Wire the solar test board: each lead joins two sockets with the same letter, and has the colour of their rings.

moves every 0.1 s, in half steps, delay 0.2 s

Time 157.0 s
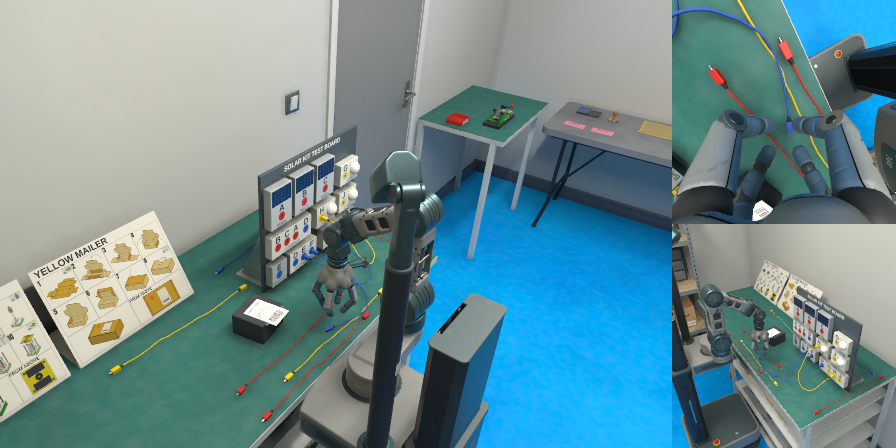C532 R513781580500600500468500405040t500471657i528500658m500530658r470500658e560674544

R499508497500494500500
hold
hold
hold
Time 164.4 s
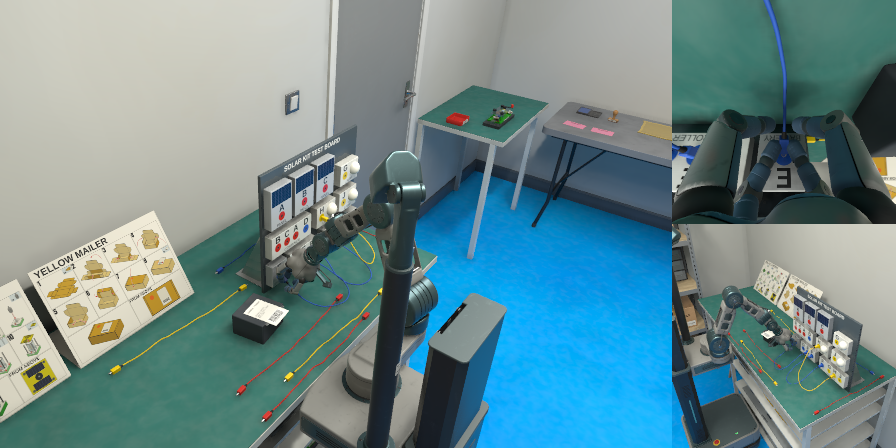C532 R475785617452582533412459475029t500471657i528500657m500519659r482500658e542680562

Rm500489494r510500495
Rm500486493r512500494
R492494503505500504500m500486494r514500494
R492494503505500509500e509504495
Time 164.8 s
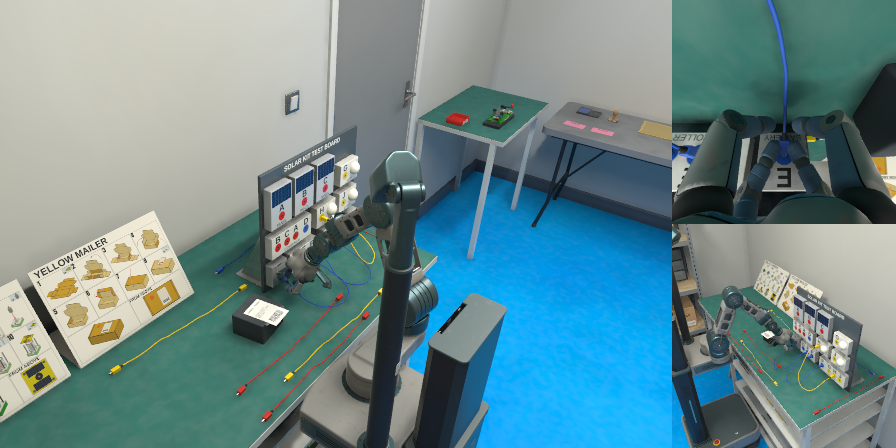C532 R475785617452581533413459475029t500471657i528500657m500519658r482500658e543680562

R492492503506500511500
R491488505508500512500
R489488506510500513500
R492492503509500510500
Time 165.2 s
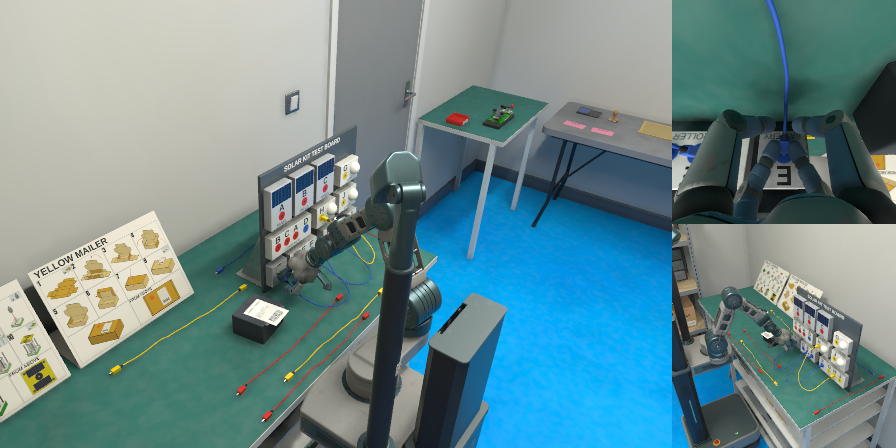C532 R475784617448578536415455474029t500471657i528500657m500519658r482500658e544680561

R494494504506500507500
hold
R495500502
R494502504
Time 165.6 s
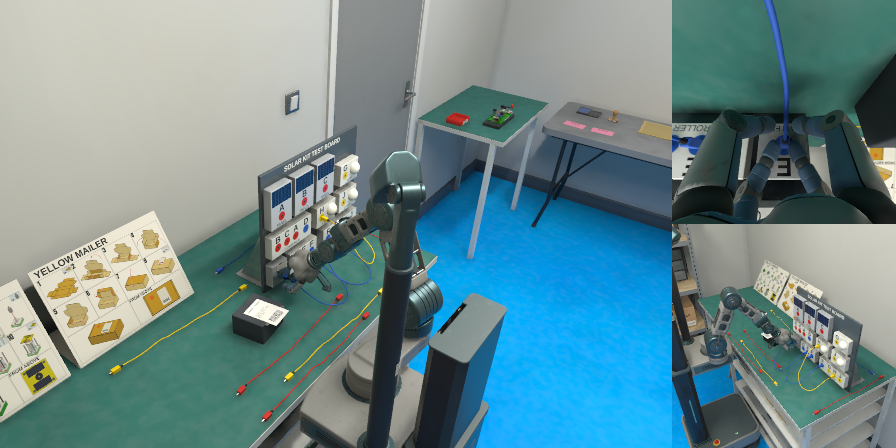C532 R474783618444573539417452472029t500471657i528500657m500519658r482500658e544680561

R492504503
hold
hold
hold
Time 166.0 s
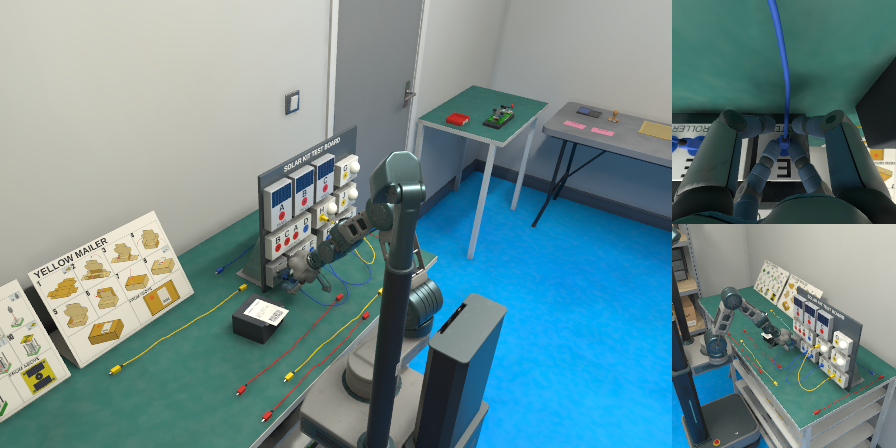C532 R474784618444573539417452472029t500471657i528500657m500519658r482500658e544681561

hold
Rm500508500r493500500
Rm500508499r492500499
hold
R497502501m500506500r494500500
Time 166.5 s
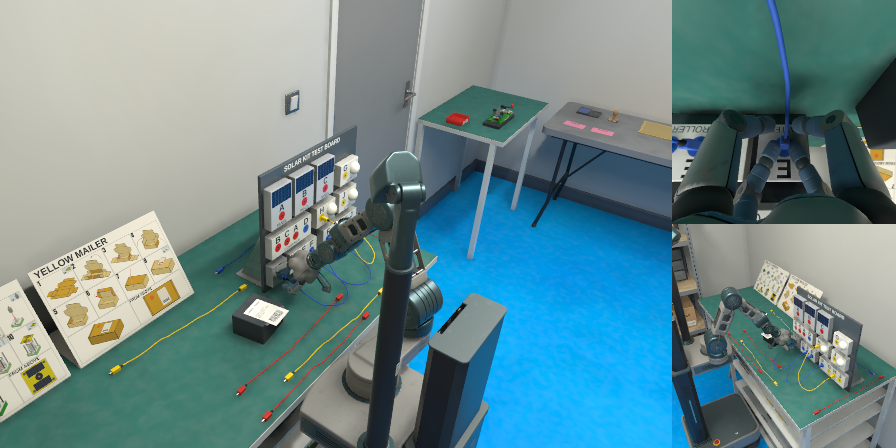C532 R474784618444573539417452472032t500471657i528500657m500522658r480500658e544681561

Rm500505502r497500502
Rm500502503r501500502
Rm500497502r506500501
Rm500493501r508500500
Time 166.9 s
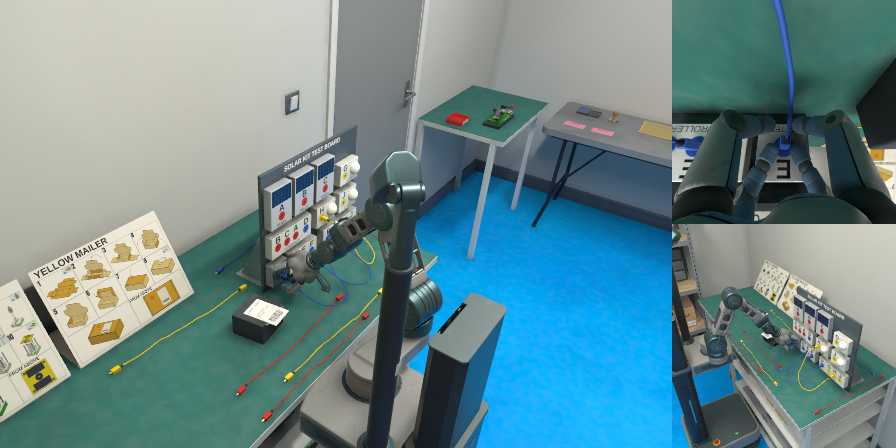C532 R473784618444573539417452471035t500471657i528500657m500525657r476500657e544681561

Rm500494501r506500500
Rm500498501r503500500
Rm500501501r501500500
Rm500504500r498500499
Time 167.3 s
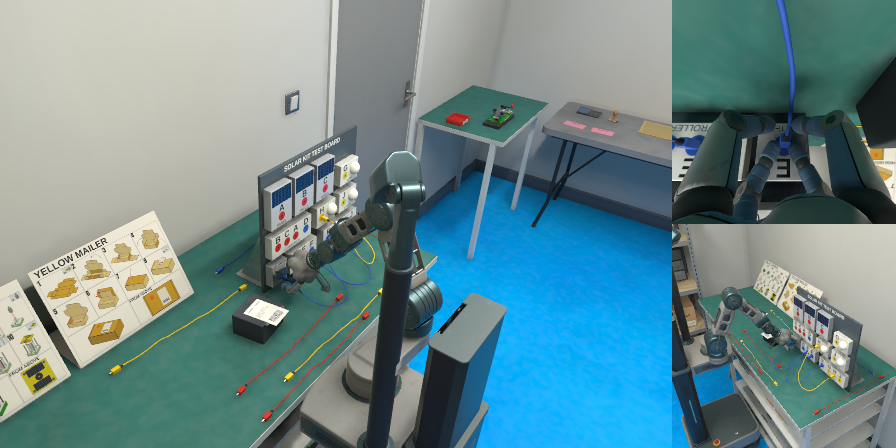C532 R473783618444573539417452471030t500471657i528500657m500520659r480500659e544681561

R500502500501500503500m500507499r496500499
R504498495507500509500m500508499r493500499
R509492489514500519500m500507499r493500499
R512490486516500524500m500505500r498500500
R512492486514500523500m500499500r502500500
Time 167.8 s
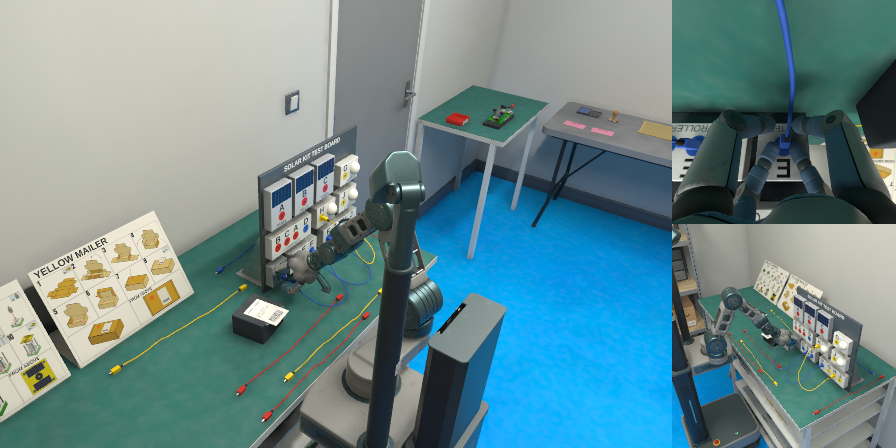C532 R473783618442570541419450470034t500471657i528500657m500524658r477500658e544681561

R508494492509500515500m500496500
R503496497506500507500
hold
hold
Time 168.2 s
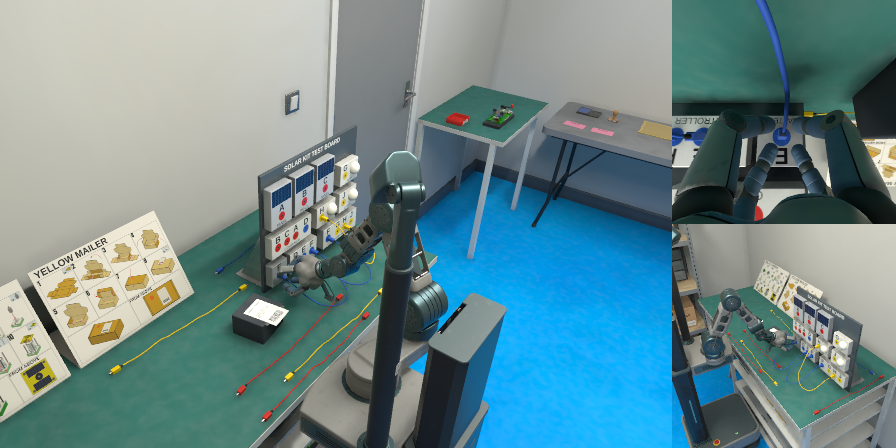C532 R475781615432557547427442465037t500471657i528500657m500527658r475500658e546682561

hold
Rt500513501i493500501m500492500r508500500
hold
Rt500512500i492500501m500493500
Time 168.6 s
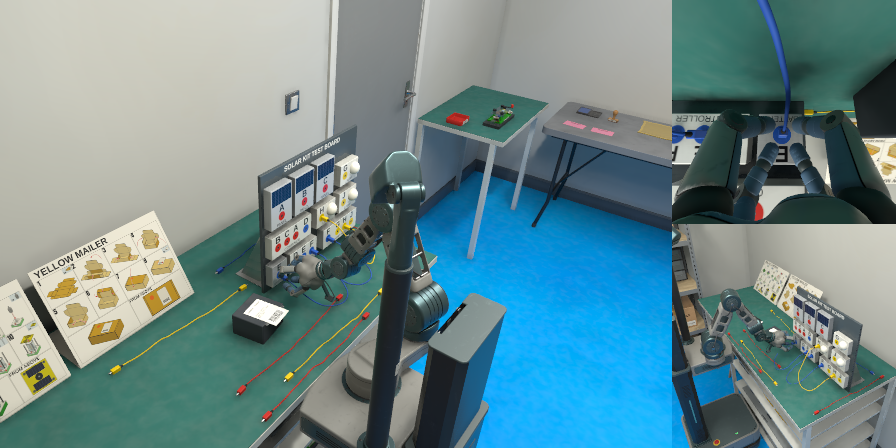C532 R476781616432555548427441464034t500472657i528500658m500524658r476500658e546682561

Ri492500500
Ri492500500
Rt500503499i491500500
R498500499t500503498
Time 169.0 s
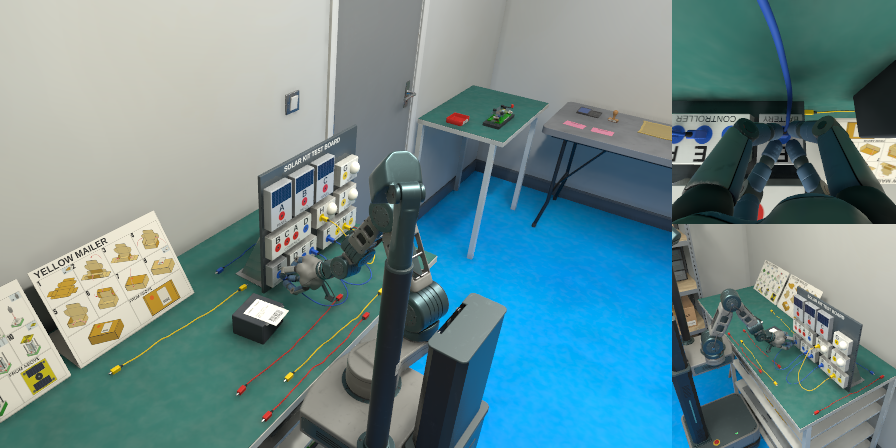C532 R476781616432556548427441464012t500485658i518500659m500516658r484500658e546682561

Rt500504497i491500499
Ri488500497
Rt500504497i489500496
Rt500505498
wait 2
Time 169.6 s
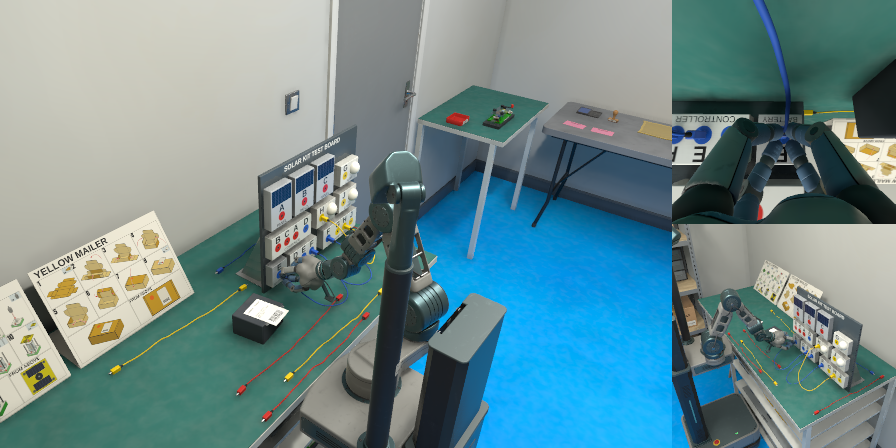C532 R475781615432556548427441464012t500486657i514500661m500516658r484500658e546682561

R502498505
R503494508
R501494509
R495498507
R493500506
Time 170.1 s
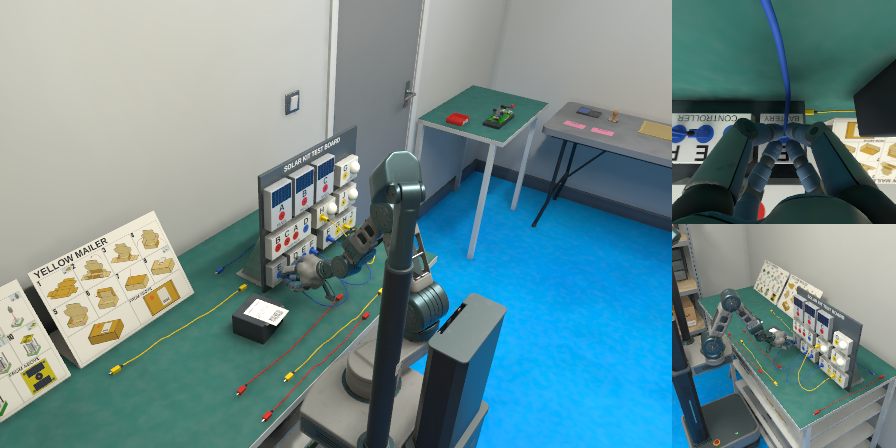C532 R476780616432556548427441465011t500486657i515500661m500516658r484500658e547682561

R491498507
hold
hold
Rt500501501
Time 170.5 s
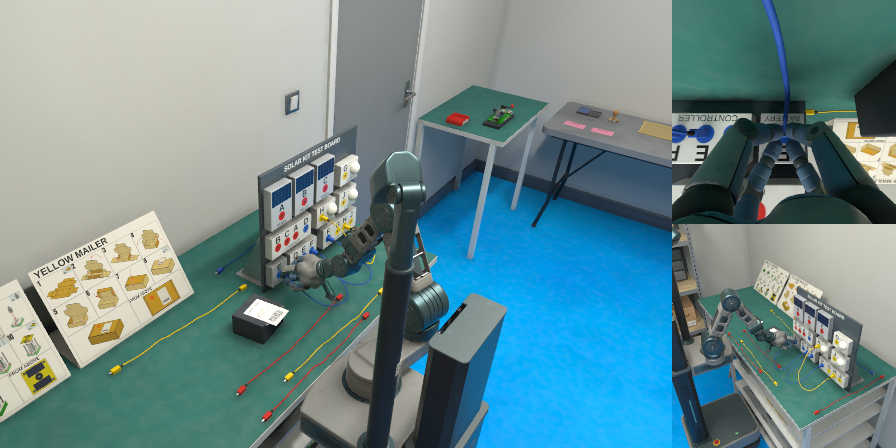C532 R476780616432556547427442465011t500486657i515500661m500516658r484500658e547682561

hold
Rt500501500
Rt500503499
R490498509t500504497
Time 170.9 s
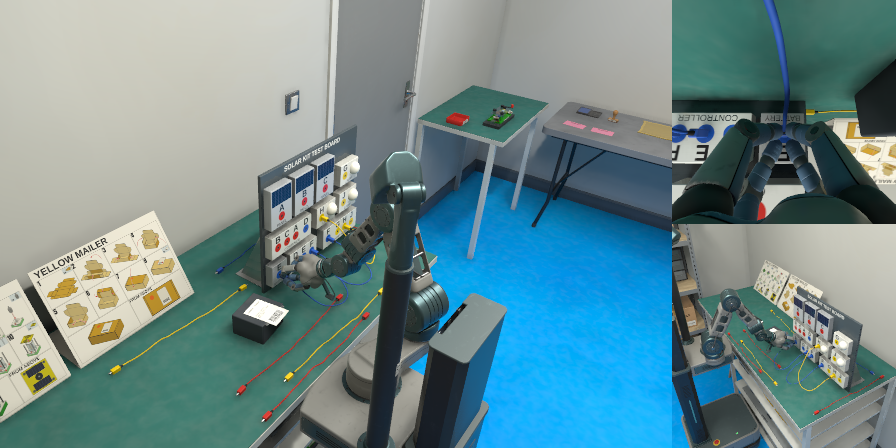C532 R476780616432556547427442465012t500485659i515500661m500516658r484500658e547682561

R485498509t500504496
R482498512
R481498514501502503500t500501500
R482496516
Rt500502502
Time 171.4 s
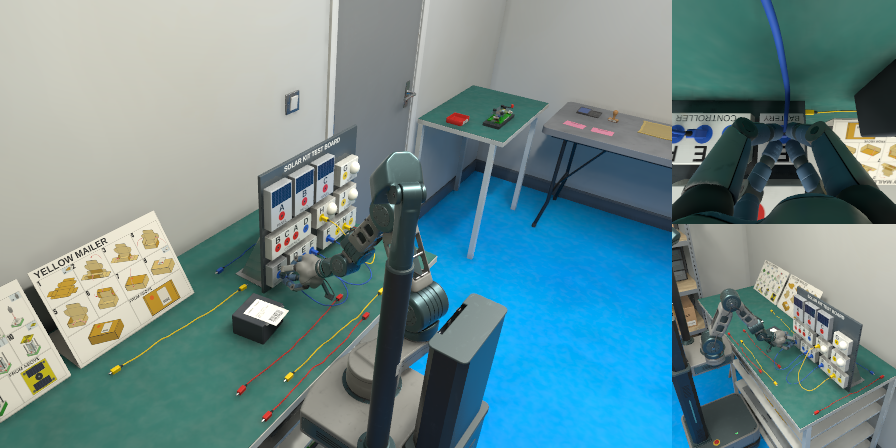C532 R475781616432557547427442465012t500486657i515500661m500516658r484500658e546682561

R483494515t500504502
Rt500504501
Rt500505498
hold
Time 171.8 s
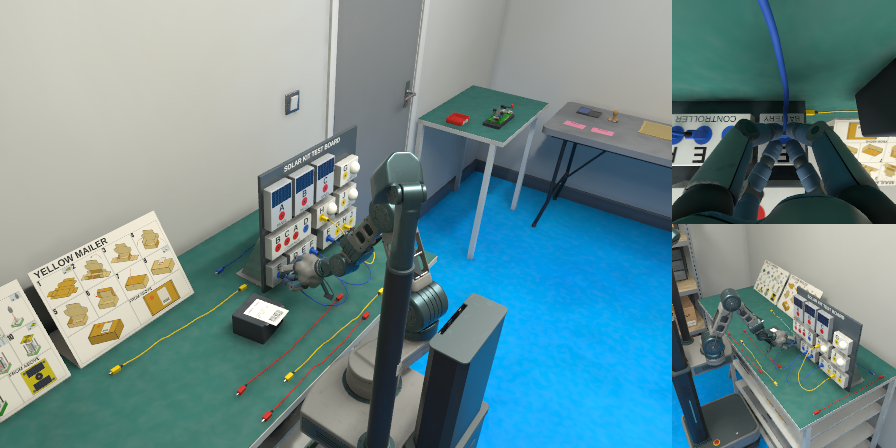C532 R475780617433557547427441466012t500486659i515500661m500516658r484500658e546682561

hold
R491496505
R497496503
R503498499
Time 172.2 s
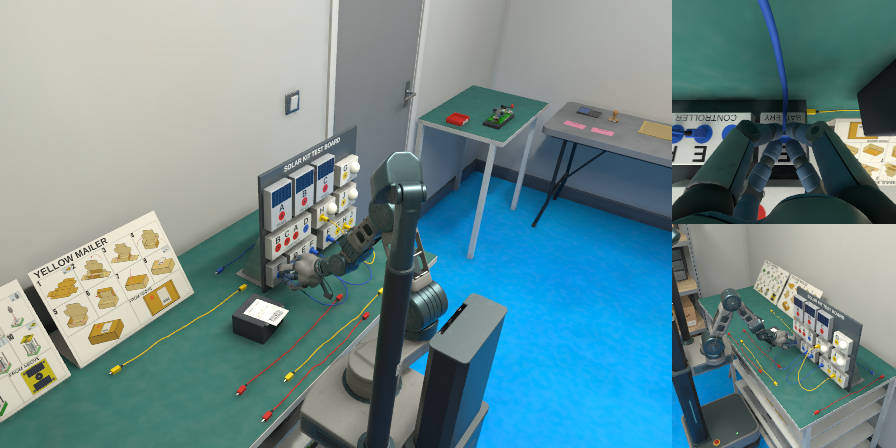C532 R475780617433557548426442466011t500486659i515500661m500516658r484500658e546682561

R506500496
R506500496t500500497
Rt500499496
R505500498t500498496
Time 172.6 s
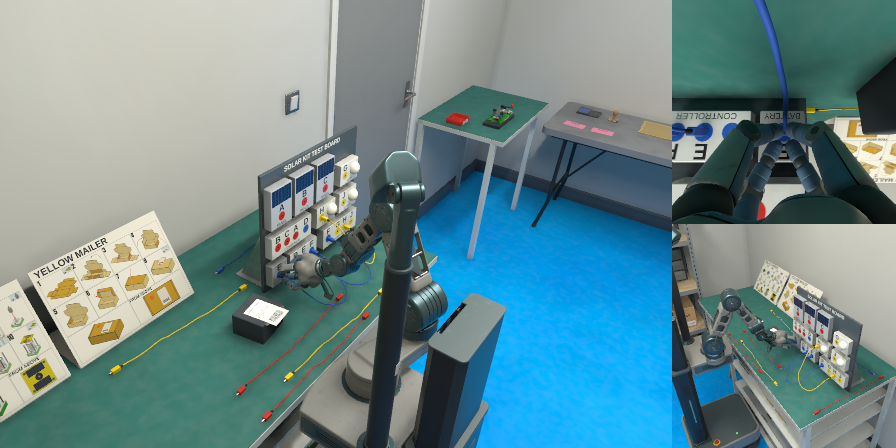C532 R475780617432555548427441465011t500486659i515500661m500516658r484500658e547682561

Rt500502495
Rt500505497
Rt500508500
hold
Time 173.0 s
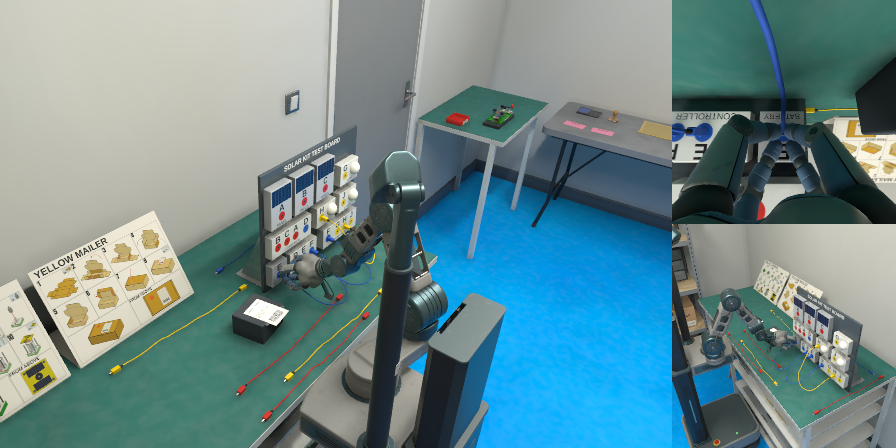C532 R475780617432555548427441465014t500484655i513500661m500516658r484500658e547682561

Rt500502503
Rt500492501i508500500m500508499r492500499
R500500500t500489497
Rt500489497i508500500m500508499r492500499
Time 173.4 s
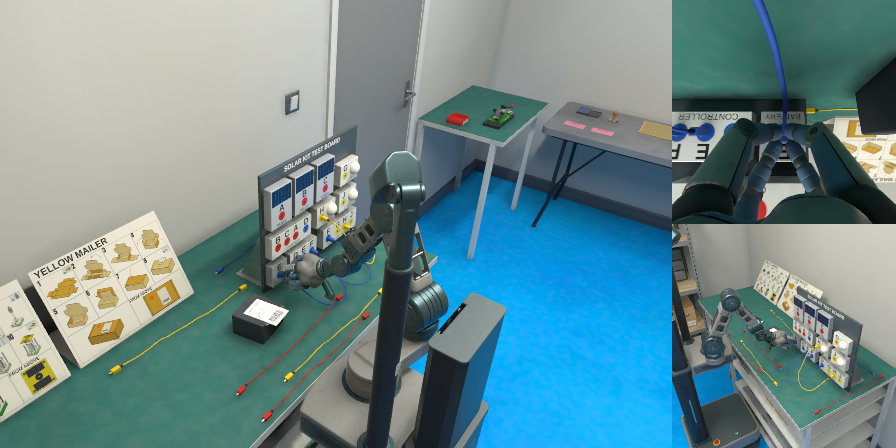C532 R476780616432556548427441465012t500485658i514500661m500516658r484500658e547682561

Rt500490498i508500499m500509500r491500500
Rt500495501i508500499
Rt500498502i508500499m500505501
Rt500501502i504500499
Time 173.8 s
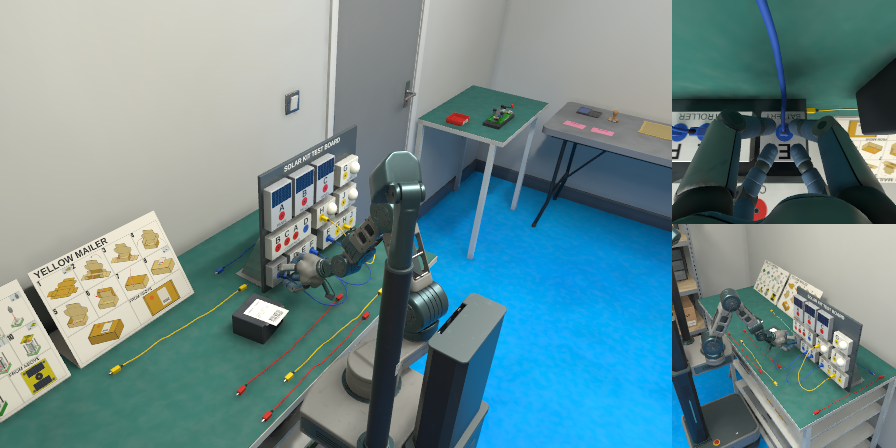C532 R476780617432556548427441465037t500472655i524500660m500527657r473500657e547682561

Rt500501501i501500498
Rr499500500
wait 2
R509482493495500491500
R518464484489498485500
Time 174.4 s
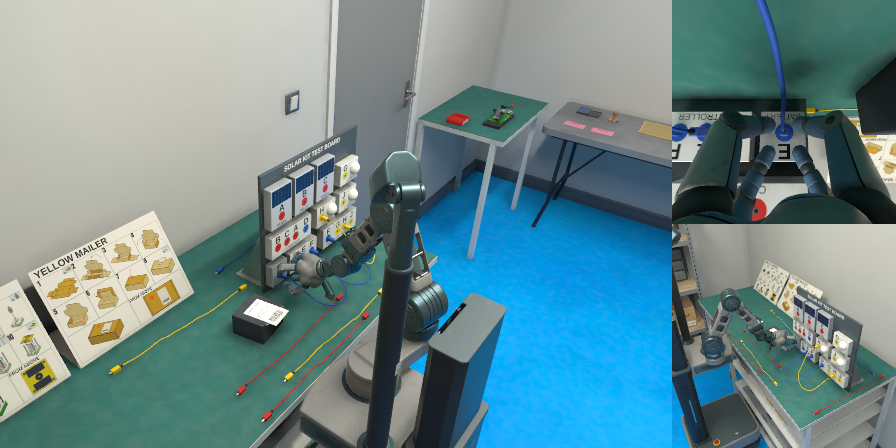C532 R476780616432556548427441465040t500472657i528500658m500530658r470500657e547682561

R523446471488496482500
R520438463488494482500
R502432449489490485500
R483430437490486487500
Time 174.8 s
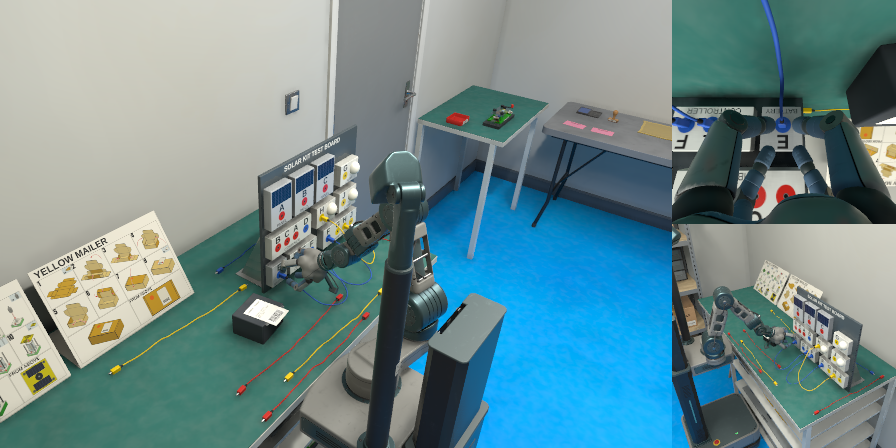C532 R479774613437564544423445467040t500472657i528500658m500530658r469500657e554677553

R465436429492484488500
R452444428494482489500
R440454427496478490500
R433462426496476490500
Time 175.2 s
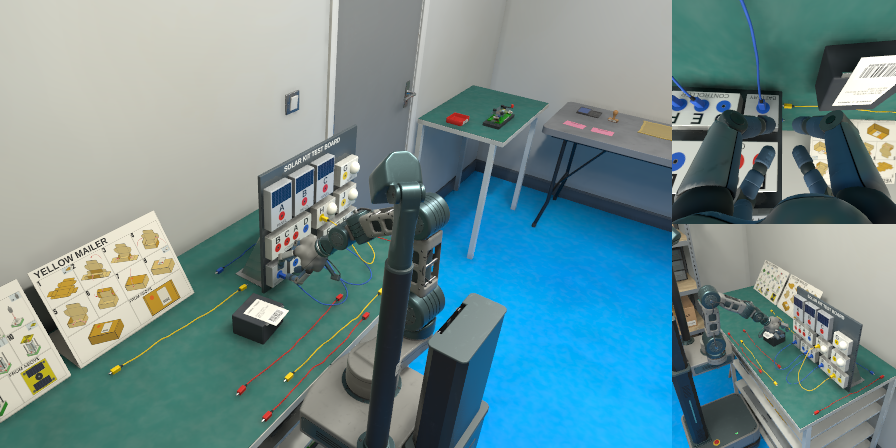C532 R477760601440572534421451464040t500472657i528500658m500530658r469500657e564674541

R428472429496476490500
R424480429496476490500
R420488432496474488500
R417494435496472488500
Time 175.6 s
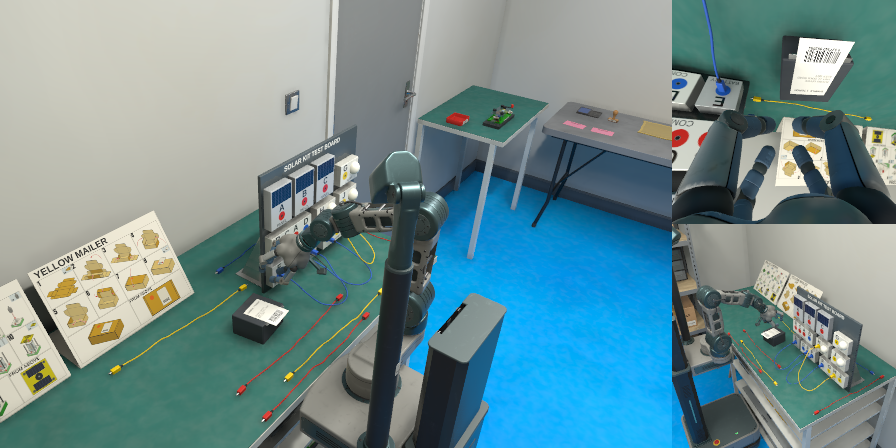C532 R464752585441578522424456453040t500472657i528500658m500530658r469500657e562674542

R413504440495472485500
R412508441495472485500
R410512445498470484500
R409516447501470483500e392520515
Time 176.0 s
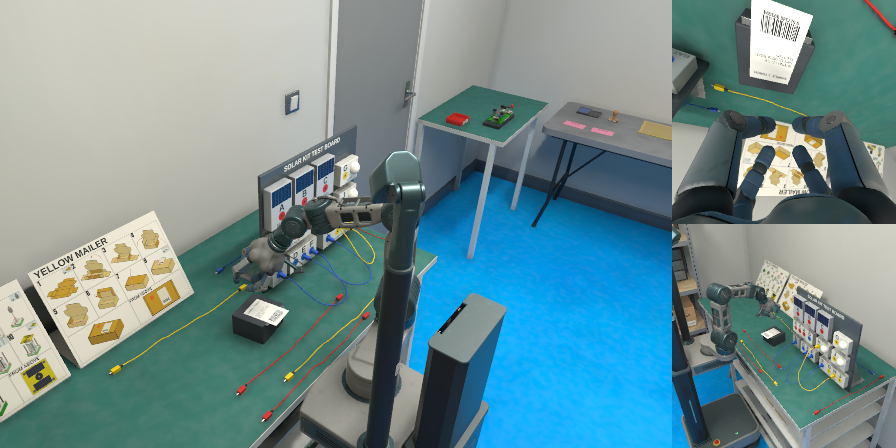C532 R446750571446584509430462440040t500472657i528500658m500530658r469500657e548674548

R408518451500470480500
R408520451500470478500
R405520454503472477500
R404524455505472478500
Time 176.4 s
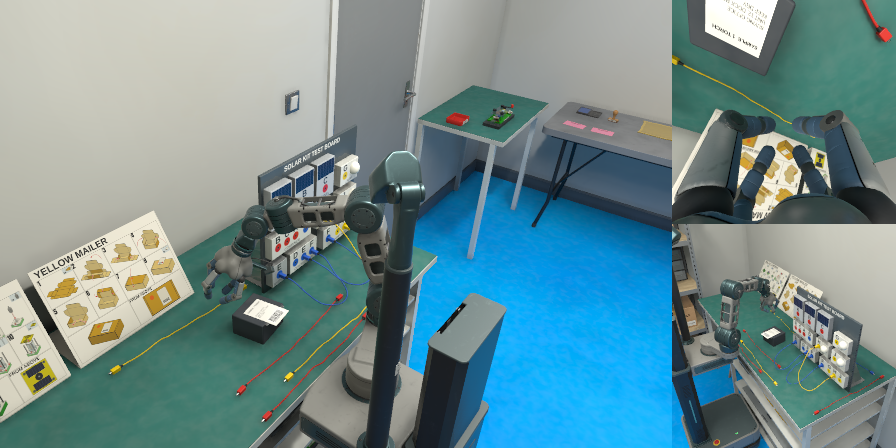C532 R428754559458591498440470426040t500472657i528500658m500530658r469500657e525678552

R406526456507470479500
R407530459507470479500
R406534461508470482500
R407538463507470483500
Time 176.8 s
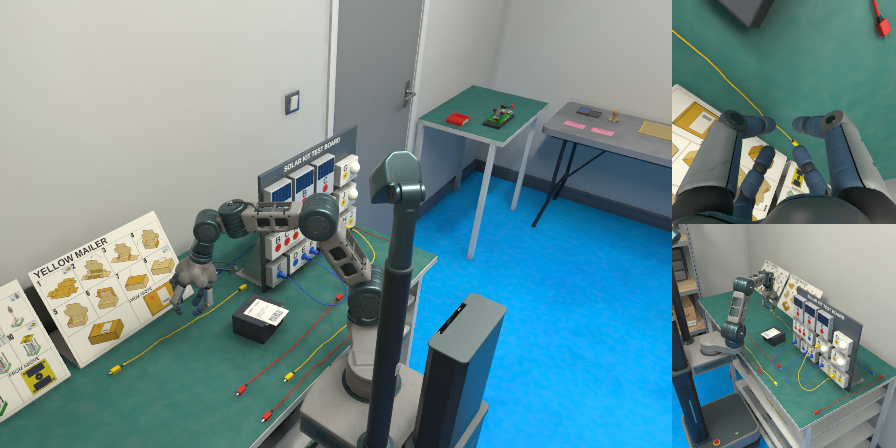C532 R408759550475597493453482414040t500472657i528500658m500530658r469500657e496685552

R410544462507470488500
R411550463506470492500
R417552465504470495500
R424552470503472497500
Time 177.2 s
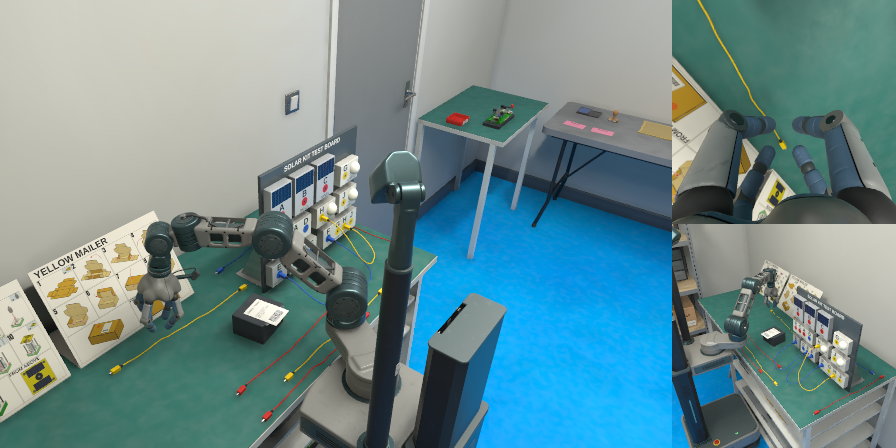C532 R389767542490599494472491404040t500472657i528500658m500530658r469500657e468697547

R436550477504474500500
R446546479504476500500
R457538484504480500500
R462532488505484498500
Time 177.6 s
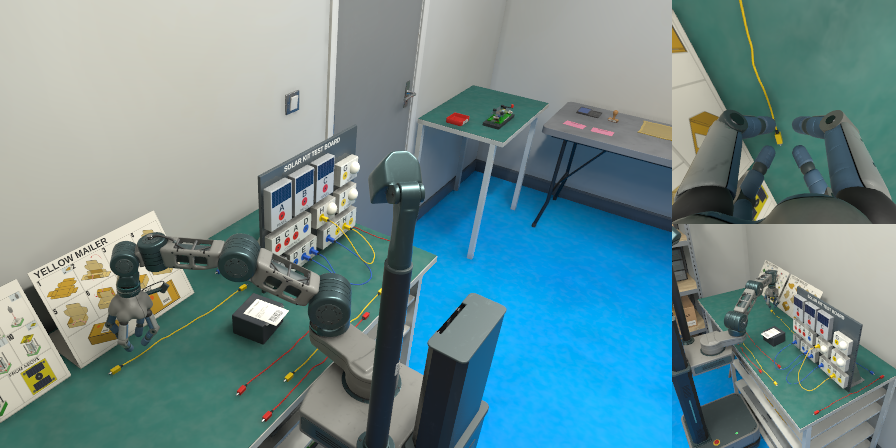C532 R374778535495600495492494400040t500472657i528500658m500530658r469500657e449711540

R466524492509490495500
R475518492509496493500
R488512488
R498504495503500499500
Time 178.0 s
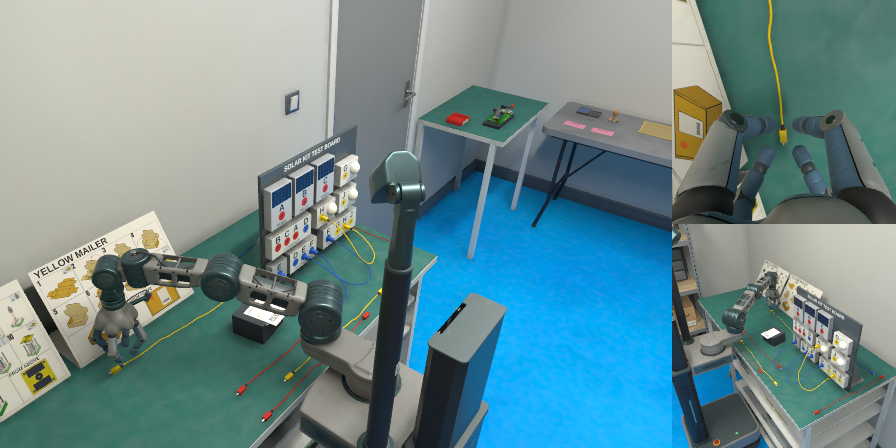C532 R366785533499600498504498400040t500472657i528500658m500530658r469500657e438722534

hold
R500500500
hold
hold
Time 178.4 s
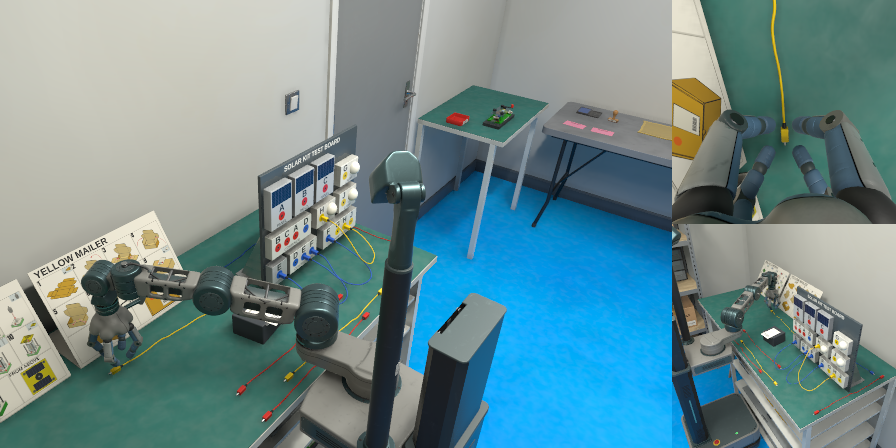C532 R364787532501600501505500400040t500472657i528500658m500530658r469500657e435726528

hold
hold
R500516500500494500500
R500530500500488500500
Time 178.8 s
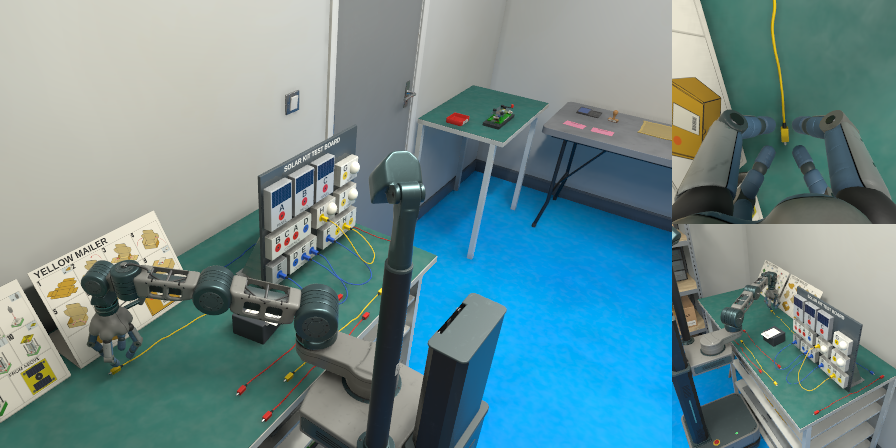C532 R364787532501600501505501400040t500472657i528500658m500530658r469500657e435725528

R500538500
R499536497
R500528500
R499516502
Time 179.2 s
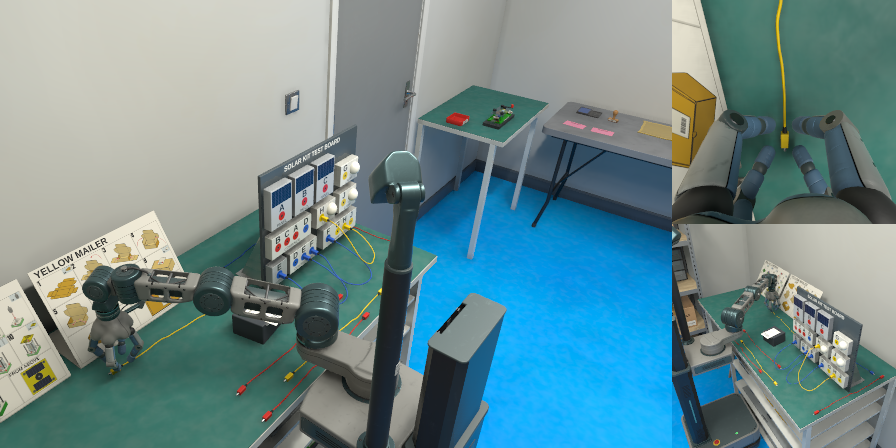C532 R364792532501600501510501401040t500472657i528500658m500530658r469500657e436727528

R500508500
hold
R500498500
hold
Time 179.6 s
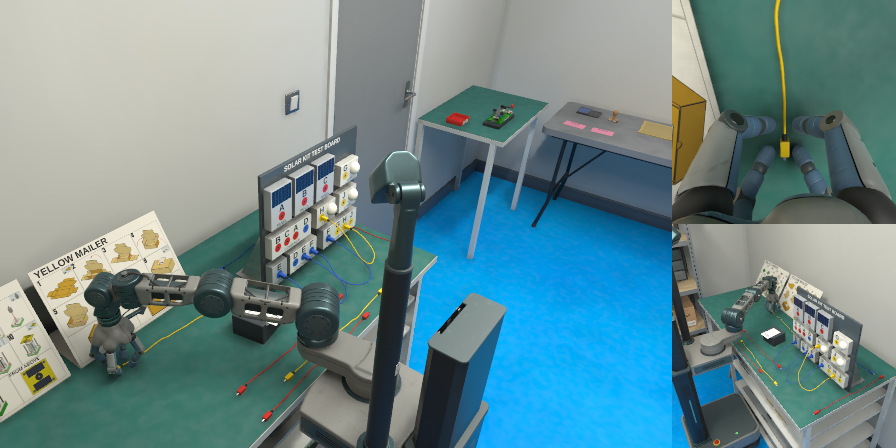C532 R364796532501600501510501401040t500472657i528500658m500530658r469500657e436729529

hold
hold
Rm500493501r508500501
hold
Rm500492501r507500501
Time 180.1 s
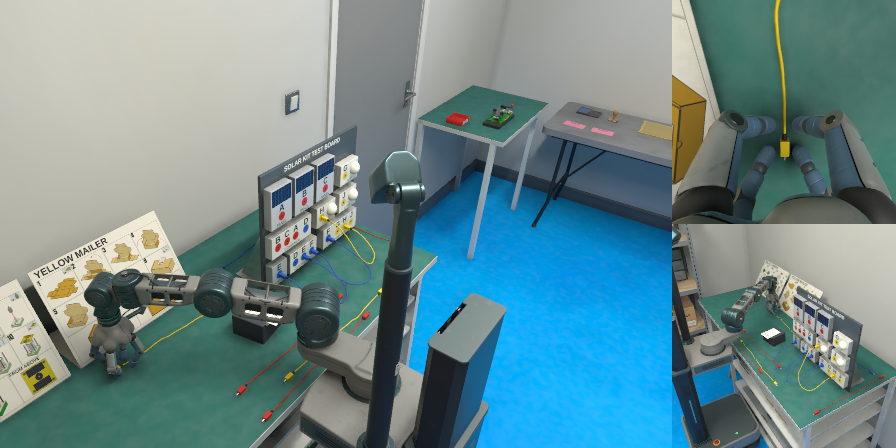C532 R364796532501600501510501401040t500472657i528500658m500530658r469500657e436729529

Rm500491499r509500499
Rm500492499r508500499
Rm500493499r507500499
Rm500490498r510500498
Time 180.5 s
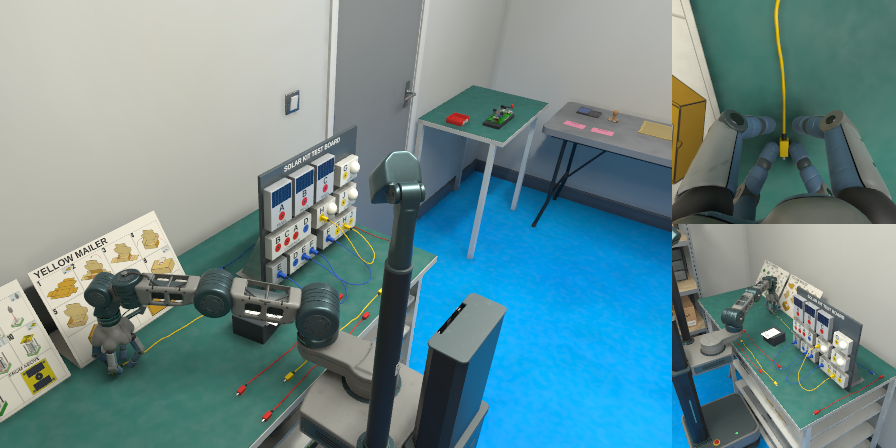C532 R364796532501600501510501401031t500472657i528500658m500522659r478500658e436729529

Rm500487495r511500497
Rm500484493r513500496
Rm500483492r516500493
Rr516500492
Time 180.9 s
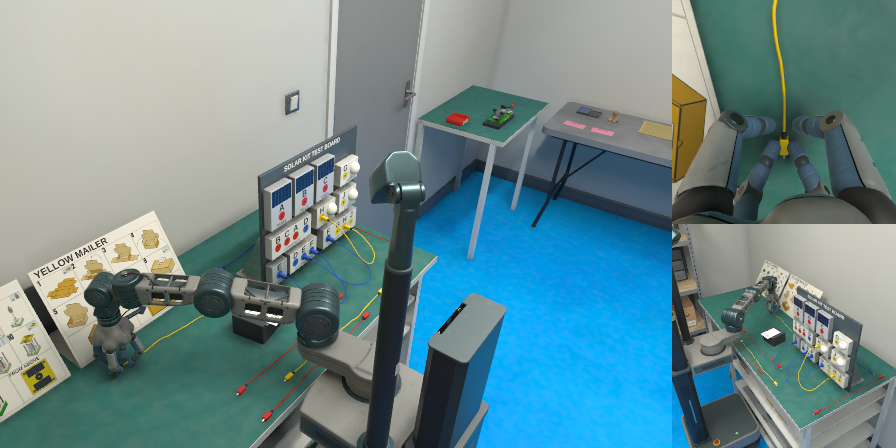C532 R364796532501600501510501401029t500472657i528500658m500519660r481500660e436729529

hold
R502498501
R507480505497504503500
R512458507493508506500
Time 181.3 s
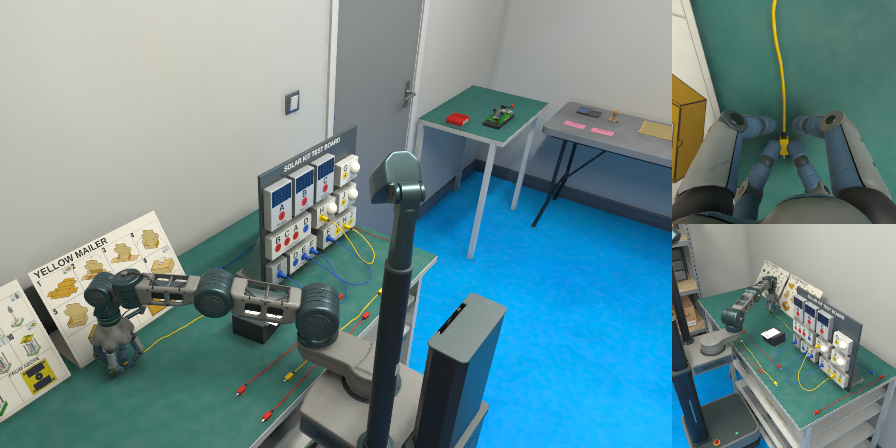C532 R364796532501600501510501401028t500472657i528500658m500518659r482500659e436729529

R521436513489512511500
R525426513486514512500
R532412518483516515500
R537400520480516516500
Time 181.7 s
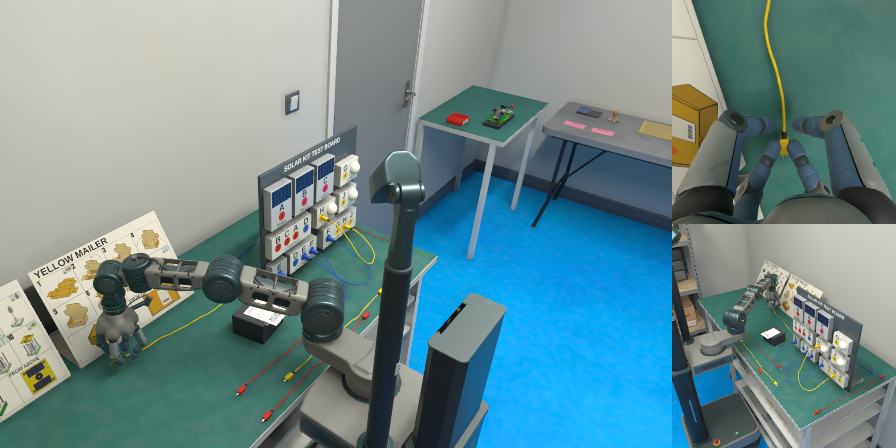C532 R367787533495600496504496400028t500472657i528500658m500518659r482500659e440722535

R540394523480516518500
R541396526482516518500
R544398529484516517500
R545398532484514517500
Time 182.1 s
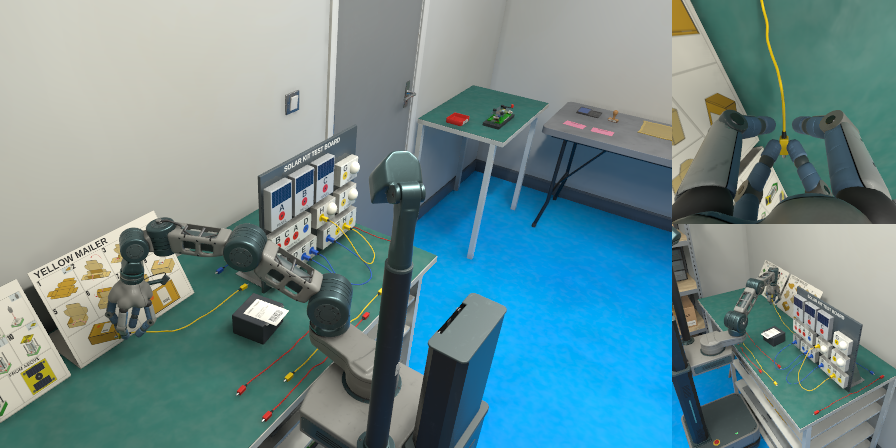C532 R373766537482597486494484401028t500472657i528500658m500518659r482500659e453704545

R546400535483514519500
R546404541483514519500
R549406544486514518500
R548408546489516517500
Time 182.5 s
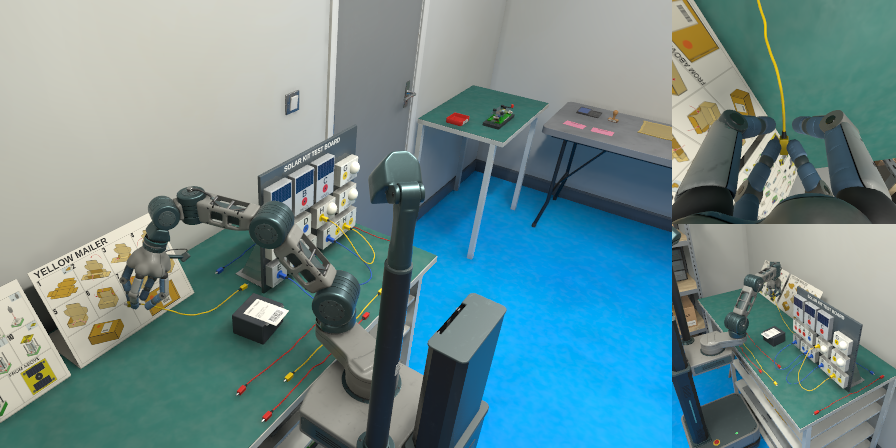C532 R382745544467592478486472405028t500472657i528500658m500518659r482500659e470691552

R548412551489518517500
R549414555489518517500
R549418559490520518500
R550422562493522517500
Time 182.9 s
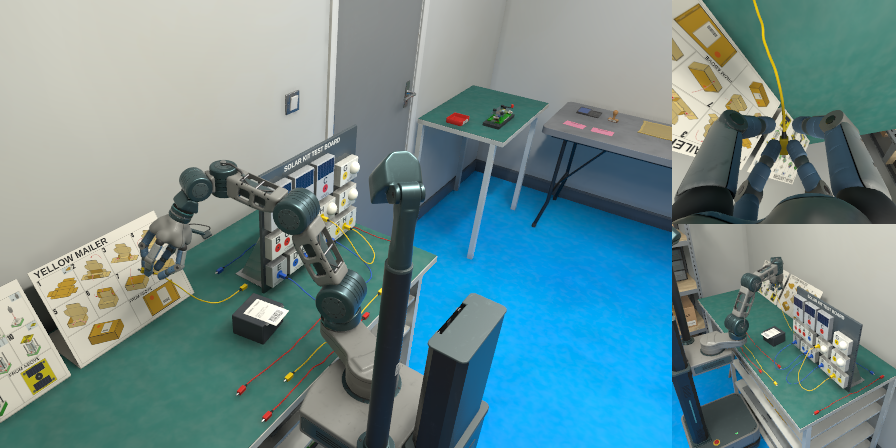C532 R391726554452585476479462410028t500472657i528500658m500518659r482500659e485683557

R549424564493524517500
R549428570494524515500
R548432572494524515500
R549436575496524516500
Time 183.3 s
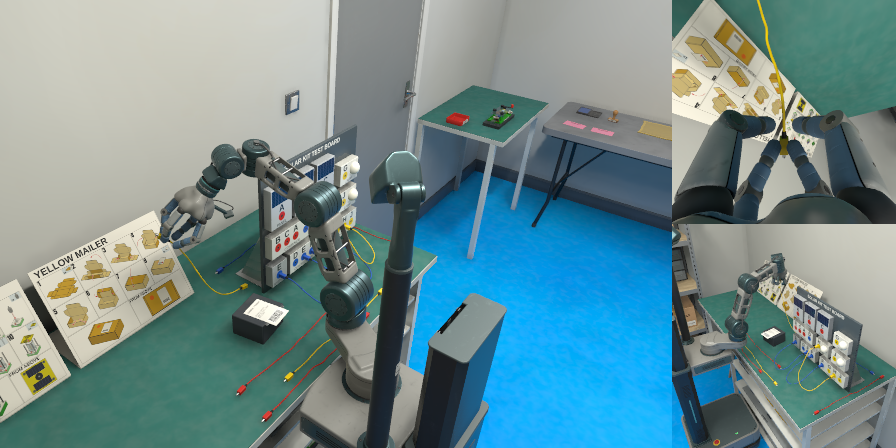C532 R401709567438576481469455416028t500472657i528500658m500518659r482500659e498679560

R549438575498524516500
R550438577498522516500
R550440573497518518500
R548446568499516519500
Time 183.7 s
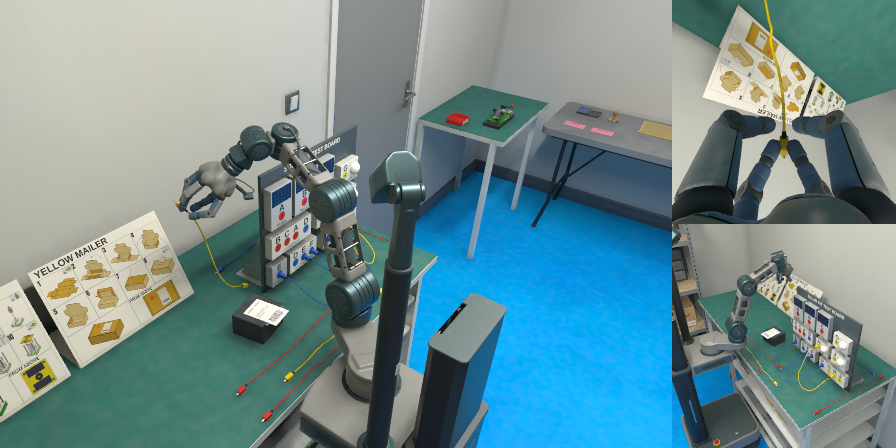C532 R412695583428568491461448424028t500472657i528500658m500518659r482500659e508678563

R545450553500514520500
R541454543500512520500
R534462534500510520500e555488482
R530470528500508520500
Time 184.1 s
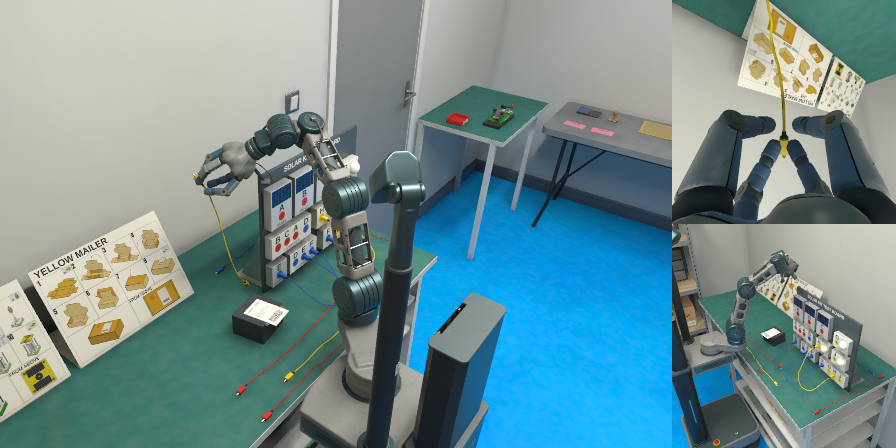C532 R421683597418558499460442429028t500472657i528500658m500518659r482500659e516677567

R526474522501508518500
R519478517500506515500
R509488510500504511500
hold
